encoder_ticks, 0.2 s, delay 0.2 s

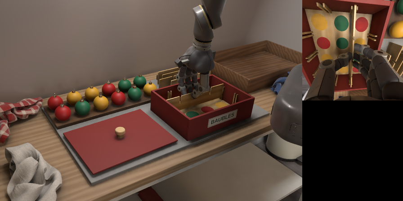R joints 10 35 -14 125 23 19 -26, 476 -180 92, 9 -5 -99, 89 -45 10, 0, tips 0 -12 175, 30 9 177, 0 10 177, -30 10 177. Torso joints 817. Base. Camera 92 783 628, 44 -75 -49, -86 -52 3
2164,2446,1885,3474,2306,2263,1756,0,0,-12,175,30,9,177,0,10,177,-30,10,177,817,0,0,2048

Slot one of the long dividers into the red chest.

2181,2465,1903,3471,2320,2241,1752,0,0,14,161,30,-3,172,0,-3,172,-30,-3,172,817,0,0,2048
